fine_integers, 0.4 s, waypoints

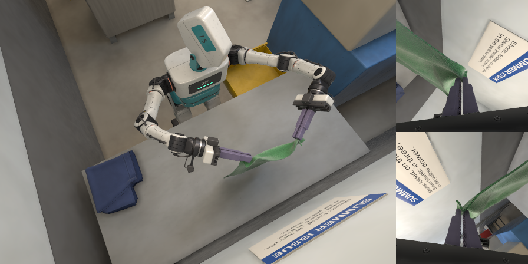R 648 -84 1365, 57 80 -20, -62 25 -75, 6. L 659 131 1357, 59 -78 -20, 60 26 75, 5. Base. Camera 736 -307 2154, -31 13 -94, 44 90 -2
64751,-8362,136458,-14031,10858,621,577,65861,13067,135697,13896,11040,-343,475,0,0,0

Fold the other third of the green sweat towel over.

64815,-8408,136460,-14023,10853,614,733,65857,13094,135673,13887,11042,-345,687,-17,1,0
